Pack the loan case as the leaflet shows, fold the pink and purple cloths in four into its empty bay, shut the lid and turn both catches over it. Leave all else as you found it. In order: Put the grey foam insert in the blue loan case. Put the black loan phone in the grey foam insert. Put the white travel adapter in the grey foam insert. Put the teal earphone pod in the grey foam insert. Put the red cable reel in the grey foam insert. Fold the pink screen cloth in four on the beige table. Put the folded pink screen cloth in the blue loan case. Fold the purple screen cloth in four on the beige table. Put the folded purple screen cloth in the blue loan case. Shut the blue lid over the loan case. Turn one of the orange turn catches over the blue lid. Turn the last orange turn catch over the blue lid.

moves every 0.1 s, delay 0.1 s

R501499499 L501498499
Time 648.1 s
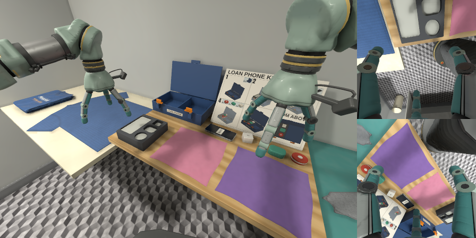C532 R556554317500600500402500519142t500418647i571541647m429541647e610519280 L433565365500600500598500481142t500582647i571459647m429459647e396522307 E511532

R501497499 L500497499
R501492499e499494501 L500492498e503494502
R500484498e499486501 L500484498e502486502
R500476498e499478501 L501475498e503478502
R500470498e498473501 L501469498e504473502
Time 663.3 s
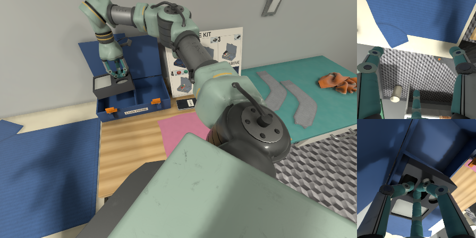C552 R432599388502600498528497404000t500487645i506503643m497503645e498540363 L347557223500600500556500583142t500582647i571459647m429459647e385514166 E444552

R500516500
hold
hold
hold
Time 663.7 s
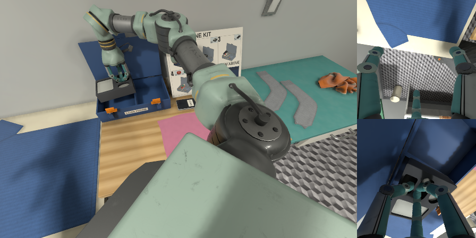C552 R431605389502600498528498404000t500487645i506503643m497503645e496544363 L347557223500600500556500583142t500582647i571459647m429459647e385514166 E444552

hold
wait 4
Ri469483470
hold
hold
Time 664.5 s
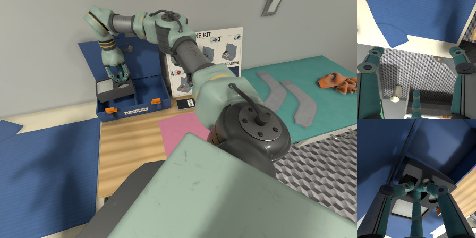C552 R431605389502600498528498404000t500487645i506503643m497503645e496544363 L347557223500600500556500583142t500582647i571459647m429459647e385514166 E444552

R501499498499501501500
R500501497499503501500
R500503496498504501500
R499504495499505501500
R499504495499504502500
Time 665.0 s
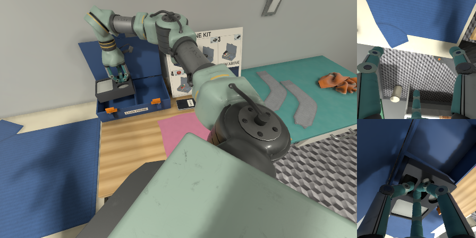C552 R431606389501600497526497403000t500487645i506503643m497503645e496545363 L347557223500600500556500583142t500582647i571459647m429459647e385514166 E444552

R499504496499504502500
R499505497
R499506497
R499506498
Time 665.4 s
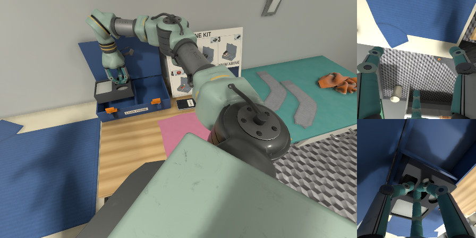C552 R430608388499600496521496402000t500487645i506503643m497503645e497546363 L347557223500600500556500583142t500582647i571459647m429459647e385514166 E444552

R499505498
R498504498
R498504498
R499505498
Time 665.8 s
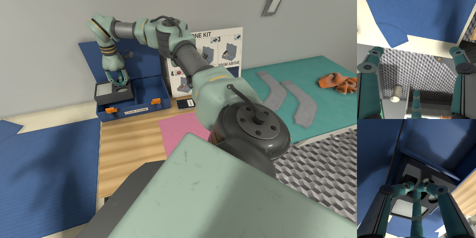C552 R430610387499600496521496402000t500487645i506503643m497503645e496548363 L347557223500600500556500583142t500582647i571459647m429459647e385514166 E444552

R501505499500500501500
R501506499
R501506499
R501506499499500502500
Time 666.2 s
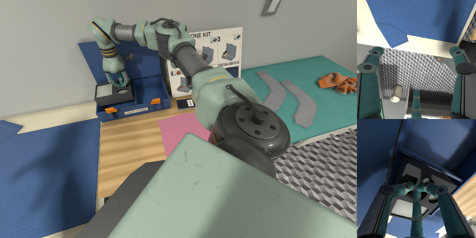C552 R429612388498600496521496402000t500487644i506503643m497503645e496549363 L347557223500600500556500583142t500582647i571459647m429459647e385514166 E444552

R501505498
R502505498499500502500
R502506498500500502500
R502506499500500502500
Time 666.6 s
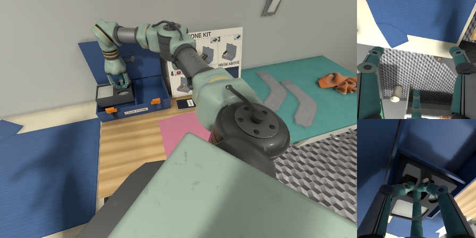C552 R429615388497600495521496402000t500487644i506503643m497503645e497551363 L347557223500600500556500583142t500582647i571459647m429459647e385514166 E444552

R502506499
R502505499
R501506499
R501506499
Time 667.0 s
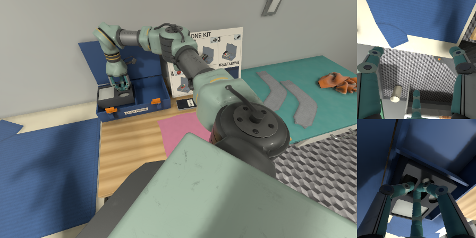C552 R430617388495600495521496402000t500487644i506503643m497503645e498553364 L347557223500600500556500583142t500582647i571459647m429459647e385514166 E444552

R501506499
R501505499
R502505499
R502505499
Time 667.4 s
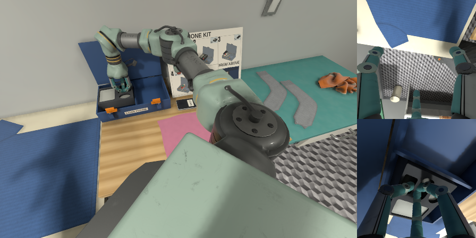C552 R430620387495600495521496402000t500487644i506503643m497503645e498554364 L347557223500600500556500583142t500582647i571459647m429459647e385514166 E444552

R502506499
R501506499
R501506499
R501506499
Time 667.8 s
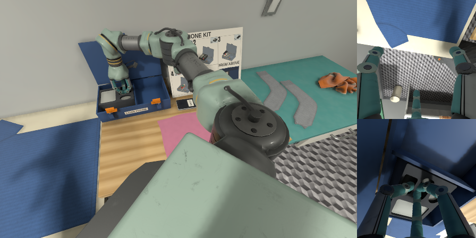C552 R430622388495600495521496402000t500487644i506503643m497503645e498556364 L347557223500600500556500583142t500582647i571459647m429459647e385514166 E444552

R501505499
R501504499
hold
hold
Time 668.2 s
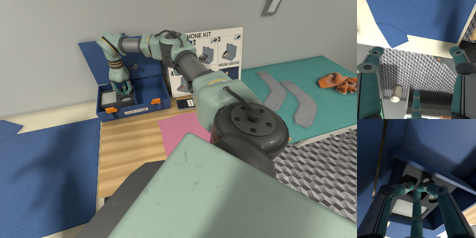C552 R430625388495600495521496402000t500487644i506503643m497503645e498557363 L347557223500600500556500583142t500582647i571459647m429459647e385514166 E444552

hold
Rt500515492i483490488m519488485
R502496498t500499500i499500500m501500500
R502484496t500499500i501501500m499501500
R504470492t500498500i502501500m498501500
R508455488t500498499i503501499m498501499
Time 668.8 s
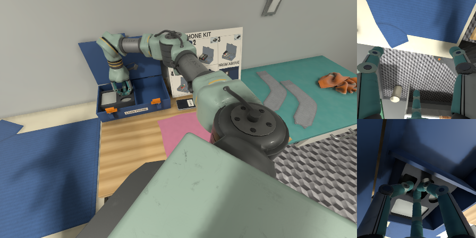C552 R430624387495600495521496402005t500484645i508504644m495505646e498556364 L347557223500600500556500583142t500582647i571459647m429459647e385514166 E444552

R516450484t500492500i508504501m489505500
R534459485t500482501i516510502m478511500
R552475489t500475501i523514503m473514501
R565490492501501499500t500472501i527516502m472515501
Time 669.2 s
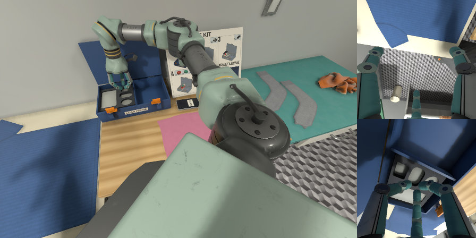C552 R434609383495600496521497402022t500476645i515508644m486509645e506548366 L347557223500600500556500583142t500582647i571459647m429459647e386514166 E444552

R570496494t500472501i528516502m473515501
R571499494501501498500t500479500i522513500m479512500
R571499494t500490500i514508500
R570499493501500498500
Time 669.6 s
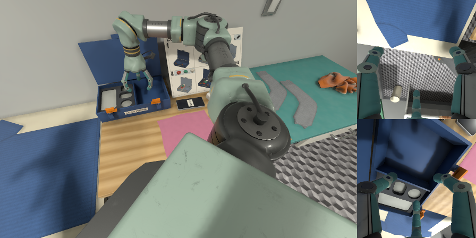C552 R457607381495600497520498402092t500443647i545526647m454526647e529547368 L347557223500600500556500583142t500582647i571459647m429459647e385514166 E444552

R570499493
R570499493502500499500
R570499493
R570499493501501498500
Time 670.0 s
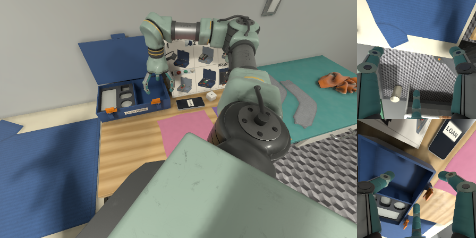C552 R480607379497600498520499402103t500440647i551530647m449530646e551548365 L346557223500600500556500583142t500582647i571459647m429459647e385514166 E444552

R570500494501501498500
R568505494
R564514494501500498500
R548528495
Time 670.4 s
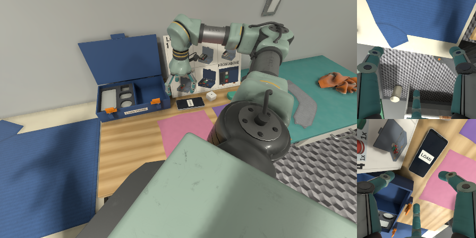C552 R504608377498600500519500402103t500440647i551530647m449530646e572550356 L346557223500600500556500583142t500582647i571459647m429459647e385514166 E444552

R530541496501500499500e519507486
R513544497
R504539498
R501523499
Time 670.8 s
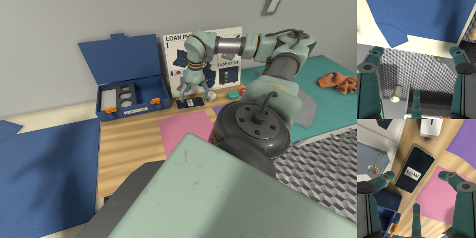C552 R516619376499600501519501402103t500440647i551530647m449530646e582552350 L346556223500600500556500583142t500582647i571459647m429459647e384514167 E444552

hold
hold
hold
R500499499
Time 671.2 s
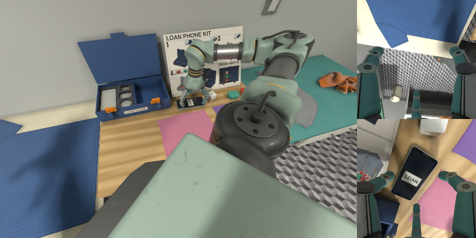C552 R517625376499600501519501402103t500440647i551530647m449530646e582552350 L346556223500600500556500583142t500582647i571459647m429459647e385513166 E444552

hold
R499504499
R499513499
R499520499
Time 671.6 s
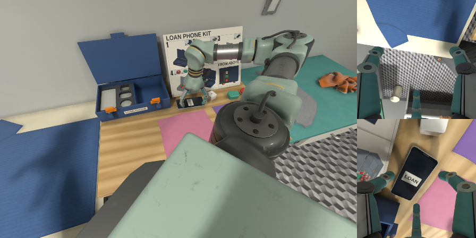C552 R516625376499600501519501402103t500440647i551530647m449530646e581552350 L346556223500600500556500583142t500582647i571459647m429459647e385513167 E444552

R499523499
R499519500
hold
hold
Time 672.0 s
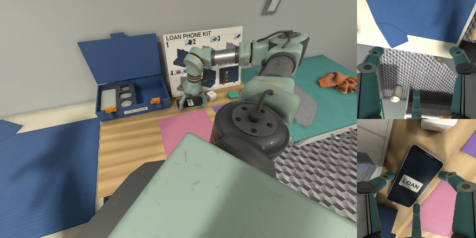C552 R516633376499600501519501402103t500440647i551530647m449530646e579552352 L346556223500600500556500583142t500582647i571459647m429459647e385513167 E444552

hold
hold
hold
Rt500506500i495497500m505497500
R501501499501500500500
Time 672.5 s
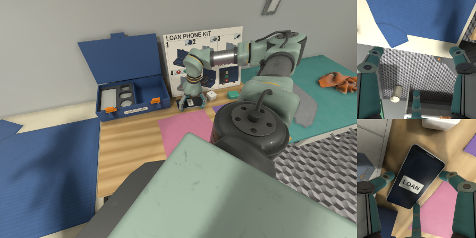C552 R516633377500600501519501402103t500440647i552530646m449530646e579552352 L346556223500600500556500583142t500582647i571459647m429459647e385513167 E444552

hold
R501501499t500497500i494497501m506497501
Rm502499501
Ri494497501
hold
Rm501500500
hold
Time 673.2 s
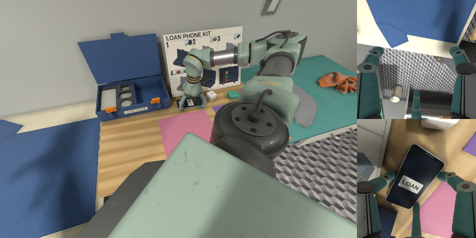C552 R516633377500600501519501402100t500441647i549528646m449529646e579552352 L346556223500600500556500583142t500582647i571459647m429459647e385513167 E444552

hold
Rt500504500i495497500m506497501
Rt500511500i488493500m513493500
Rt500516499i480489498m521488499
Rt500516499i480488498m521488498
Rt500517498i481487497m518488498
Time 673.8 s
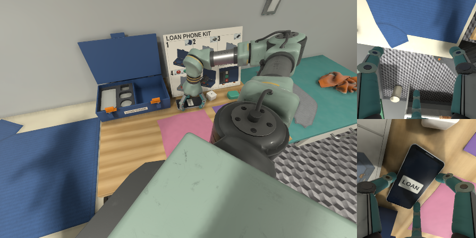C552 R516633377500600501519501402088t500445647i542526646m456527646e579552353 L346556223500600500556500583142t500582647i571459647m429459647e385513167 E444552

Rt500520498i487487498m514488498
Ri489487498m510488499
Rt500518498i489486498m510487498
hold
Ri490485498m509486498
R501500500
R501490500i491484498m508486498
R501477500
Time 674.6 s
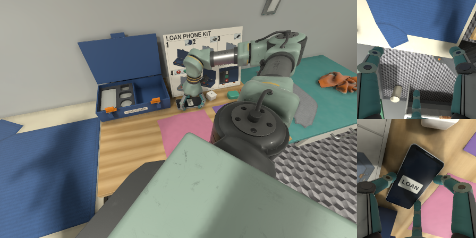C552 R516633377500600501519501402083t500445647i539525646m460525646e579552353 L346556223500600500556500583142t500582647i571459647m429459647e385513167 E444552

R501458500i492484497m507486498
R500444499
R495436498500503500500i493484497m506486498
R485437498500506500500
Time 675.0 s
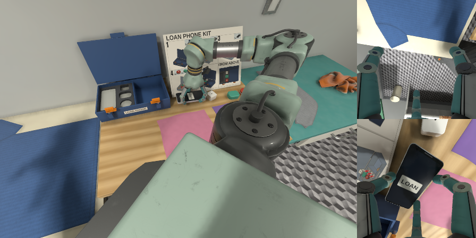C552 R516620377500600501519501402083t500444646i539524646m460524646e581551350 L346556223500600500556500583142t500582647i571459647m429459647e385513166 E444552

R467452498500514500500
R449470498501520500500i494485498m505487499
R437486498501526499500
R432493498501527499500m504486498
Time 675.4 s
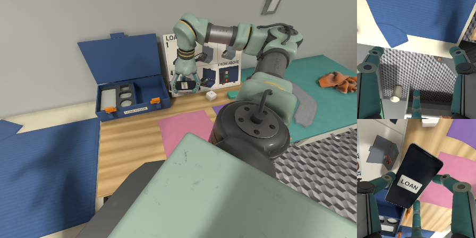C552 R504605377500600502502502400083t500443646i539523646m460523646e574550355 L346556223500600500556500583142t500582647i571459647m429459647e384513167 E444552

R431497498501528499500e432497528 Le499501502
R431498497501528500500
R432498498501528500500
R432497498501528500500
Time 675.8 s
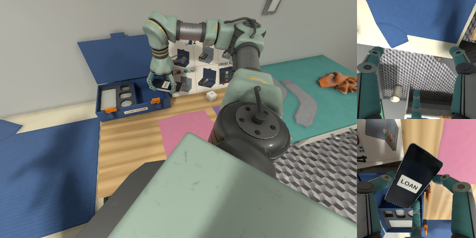C552 R481605376502600502470503405083t500443646i539523646m460523646e553549365 L346556223500600500556500583142t500582647i571459647m429459647e385514166 E444552

R431498498502528500500
R431498498502529500500
R431498498502528500500
R432498498501528500500
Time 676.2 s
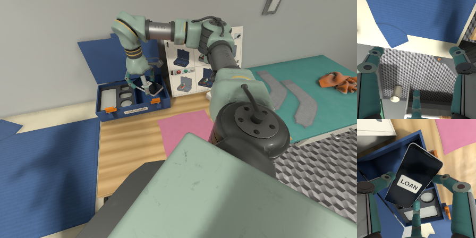C552 R458604376504600503440504420083t500443646i539523646m460523646e529550368 L346556223500600500556500583142t500582647i571459647m429459647e385514166 E444552

R432498497501528500500
R432498498501528500500
R432498498502528500500
R434500498502527500500
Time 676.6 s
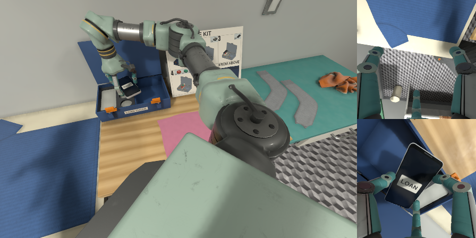C552 R434605376505600502417505444083t500443646i539523646m460523646e505550365 L347556223500600500556500583142t500582647i571459647m429459647e385514166 E444552

R441510498502525500500
R452521498501520500500
R471529499501513500500
R487530500
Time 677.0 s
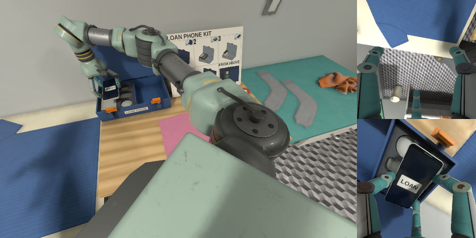C552 R415609375507600501405507469083t500443646i539523646m460523646e481552356 L347556223500600500556500583142t500582647i571459647m429459647e386514166 E444552

R499521500
hold
hold
hold
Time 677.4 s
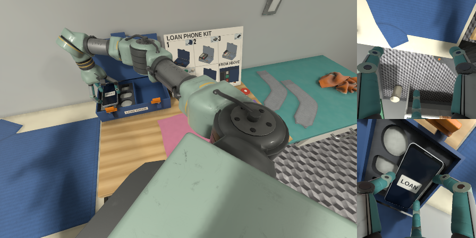C552 R413616375507600501404507472083t500443646i539523646m460523646e477557353 L347556223500600500556500583142t500582647i571459647m429459647e386514166 E444552

hold
R501503500
R501507500501499499500
R502510500
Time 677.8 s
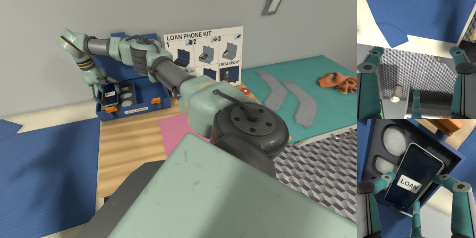C552 R413617376506600502404507472083t500443646i539523646m460523646e477557353 L347556223500600500556500583142t500582647i571459647m429459647e386514166 E444552

R502510499
R502506499501500499500
R502502499
hold
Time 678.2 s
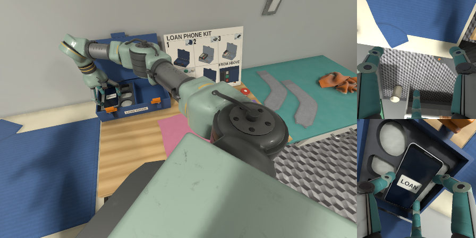C552 R413620376508600503405508471083t500443646i539523646m460523646e476559352 L347556223500600500556500583142t500582647i571459647m429459647e386514166 E444552

hold
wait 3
R503498500
hold
hold
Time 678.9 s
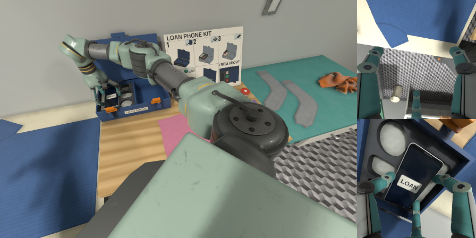C552 R413620376508600503405509471083t500443646i539523646m460523646e476559352 L347556223500600500556500583142t500582647i571459647m429459647e386514166 E444552

hold
R501499499t500516499i493492499m503491499
Rt500505500i498496500m501497500
Rt500499500i501500500m499500500
Rt500498500i503500500m498501500
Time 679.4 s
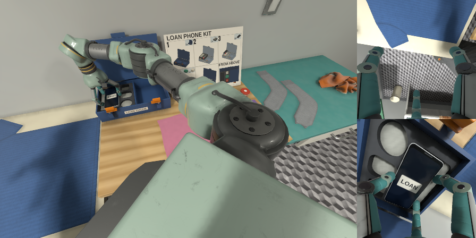C552 R413620376508600503405509471084t500442646i539524646m459523646e476559352 L347556223500600500556500583142t500582647i571459647m429459647e386514166 E444552

Rt500497500i504501500m497501500
Rt500497500i505502500m496502500
Rt500495500i512506500m490506500
Rt500498500i513507500m492505500
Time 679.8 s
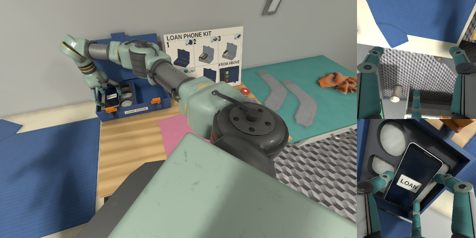C552 R413620376508600503405509471092t500438646i542525646m456525646e476559352 L347556223500600500556500583142t500582647i571459647m429459647e386514166 E444552

Rt500501500i513506500
Rt500505500
R502499499500500501500
R503497500498500507500
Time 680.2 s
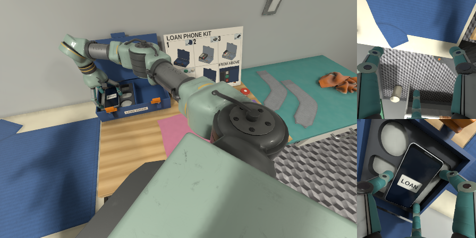C552 R413620376508600503405509471105t500439646i555530647m449529646e476559352 L347556223500600500556500583142t500582647i571459647m429459647e386514166 E444552

R505494500496500513500i501502499
R506490501494500520500
R507489501493500522500i497500500
R505490501494500520500i496498500
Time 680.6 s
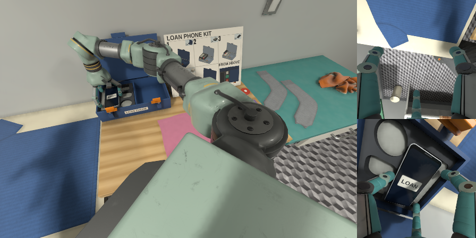C552 R413619376493600498405493471106t500441646i556532646m449529646e484561357 L347556223500600500556500583142t500582647i571459647m429459647e386514166 E444552

R501492499495500514500
R497495498497500508500i497498500
R494497497
R493498497
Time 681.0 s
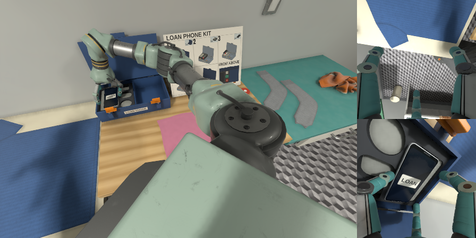C552 R412617376477597493407476472103t500441646i552530646m449529646e494566361 L347556223500600500556500583142t500582647i571459647m429459647e385514166 E444552

R492498496
R493498496
R493498496
Rt500503501
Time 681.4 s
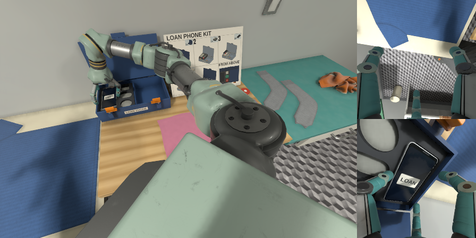C552 R410616375477597493407476472104t500438646i551530646m449529646e492566360 L347556223500600500556500583142t500582647i571459647m429459647e385514166 E444552

Rt500505501
Rt500507501
R499499498t500509501
Rt500509501
Rt500510500
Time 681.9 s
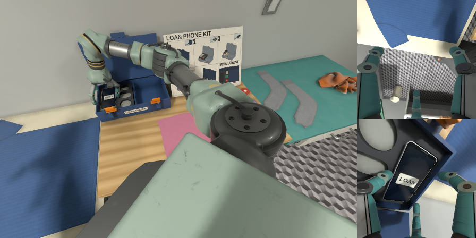C552 R409616375477597493407476472105t500436646i551530646m449529646e490565360 L347556223500600500556500583142t500582647i571459647m429459647e385514166 E444552

R502491499t500504500i492495500m508496500
R507478500t500503500i489493500m511494500
R518468502501498501500i489494500m511494500
R536468505502495500500i489494500m510494500
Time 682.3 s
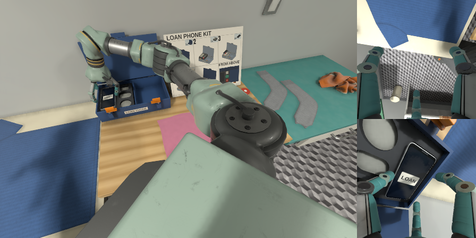C552 R410613375477597493407476472091t500440647i544525646m456525646e491564360 L347556223500600500556500583142t500582647i571459647m429459647e386514166 E444552

R552476506502492499500t500501500i499500500m501499500
R564487508503490498500t500508500i495497500m505497499
R569495508503489497500t500505500m503498500
R571499508503488497500t500512500m504498500
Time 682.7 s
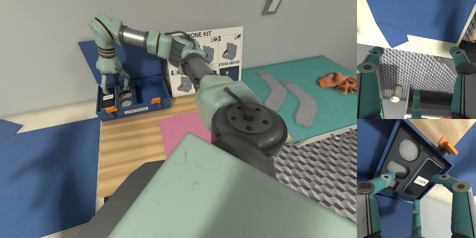C552 R427605377478597495410478463080t500444647i538522646m462522646e505560365 L347556223500600500556500583142t500582647i571459647m429459647e385514166 E444552

R571499507503487496500t500512500i496498500m504498500
R570499508504487497500t500512500m503498500
R570498507504488497500t500504500i499499500m501499500
R571499507504488497500t500505499i491494498m509494498
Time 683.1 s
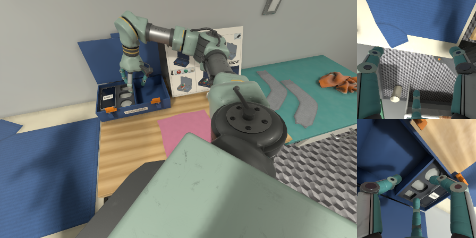C552 R450606380482598496416483449065t500457647i534520646m467519646e527558368 L347556223500600500556500583142t500582647i571459647m429459647e385514166 E444552

R571499507503488497500t500503500i499499500m501500500
R571499508503488496500t500504500i496498500m504498500
R570499508503488497500t500510498i491495498m508495498
R570499508504487497500t500502500i502502501m497502501
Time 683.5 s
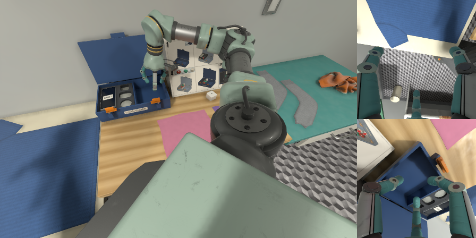C552 R474606383486599498423488437056t500461646i530517646m470517646e548555366 L346556223500600500556500583142t500582647i571459647m429459647e385514166 E444552

R570499507504487497500
R571498507504488497500
R571498507504488497500
R571498507504488497500
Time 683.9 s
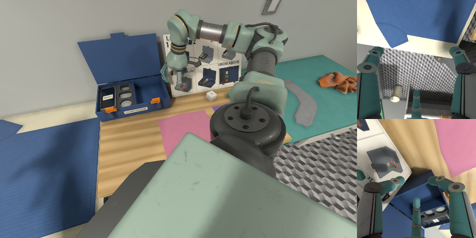C552 R498606386489599501433493426058t500463646i532519647m468519647e567551359 L346556223500600500556500583142t500582647i571459647m429459647e385514166 E444552

R570498507504488497500i501500500
R570499507503488496500e539488471
R570500507504488496500e537488469
R570502507504488497500e535491468
